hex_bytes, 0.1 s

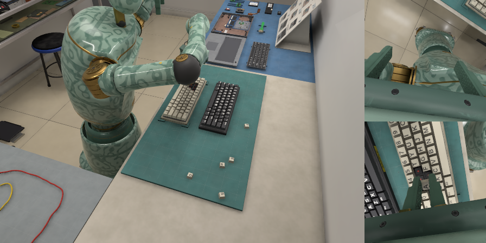R 40 612 887, -10 96 -25, -93 0 37, 14. L -96 404 1122, 0 100 0, -7 0 -100, 110. Base. Camera 697, 0 70 71, 100 0 0

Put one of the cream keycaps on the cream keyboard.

7B081680B80780A7E2E5A800800800800800800000800800800
